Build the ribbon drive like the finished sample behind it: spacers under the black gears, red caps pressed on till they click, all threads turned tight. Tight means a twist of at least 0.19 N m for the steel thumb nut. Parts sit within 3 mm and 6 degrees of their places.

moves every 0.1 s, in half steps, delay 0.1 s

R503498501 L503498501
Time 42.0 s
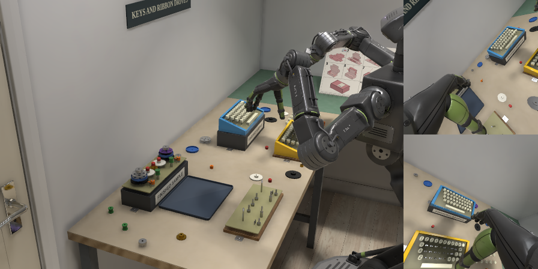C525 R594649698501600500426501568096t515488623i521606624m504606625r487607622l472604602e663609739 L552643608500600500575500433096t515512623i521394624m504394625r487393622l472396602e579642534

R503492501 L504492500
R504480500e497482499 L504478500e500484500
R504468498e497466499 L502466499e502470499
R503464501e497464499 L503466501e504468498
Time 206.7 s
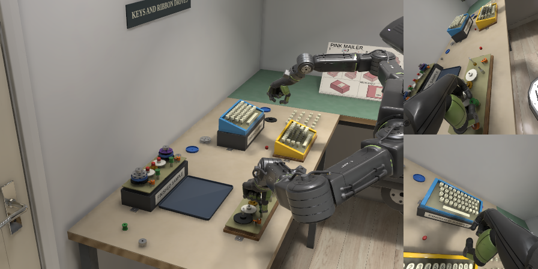C525 R579673709500600500428500569009t517530606i518565608m506543574r490540566l478539559e674621684 L545704555500600500519500402006t517471607i519444609m507456568r490458560l479460555e556633458

Lt499506500i499494499
Lt500503499i499490499m500500503r500500502l500500502
Lt501498499i499493499m500501504l501501504
Lt501496499m499500505
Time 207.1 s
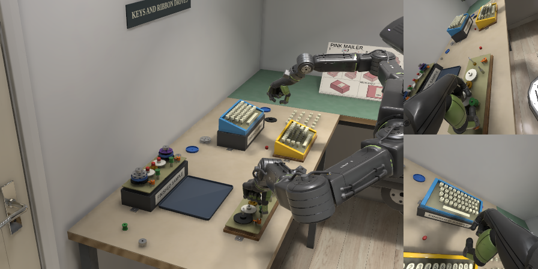C525 R579673709500600500428500569009t517530606i518565608m506543574r490540566l478539559e674621684 L545704555500600500519500402014t516476607i518436608m507456569r490458561l478460555e556634458

L502494499r500500502l501501503
L503482501m500500502r500500502
L502468506500502500500l500500502
L508460523500504500500m500500501r500501501
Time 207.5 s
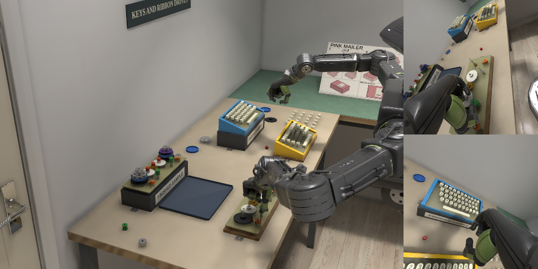C525 R579673709500600500428500569009t517530606i518565608m506543574r490540566l478539559e674621684 L545701555500600500519500402012t517472606i517434608m506456573r490458564l479461559e556633458

L512456549500508500500r500501501
L519460575500510500500e457484568
L521466591500512500500r500501501
L523470599500514500500
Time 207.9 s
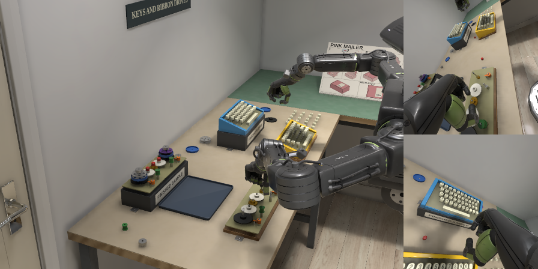C525 R579673709500600500428500569009t517530606i518565608m506543574r490540566l478539559e674621684 L547693568500600500513500401011t517472606i517434608m506456574r490459565l478461560e551630466

L524474603500516500500
L526478602500516500500
L525480600503514501500e479492609
L523482601503514501500
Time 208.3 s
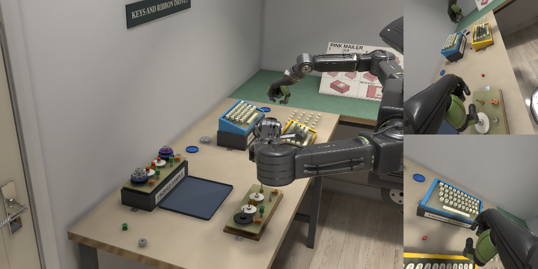C525 R579673710500600500428500569009t517530606i518565608m506543574r490540566l478539559e674621684 L553688591500600499502499400011t517472606i517434608m506456574r490460566l479461560e542629488

L524486603503516501500
L522490597500514500500
L521494591500514500500
L520500576503512501500e512502580
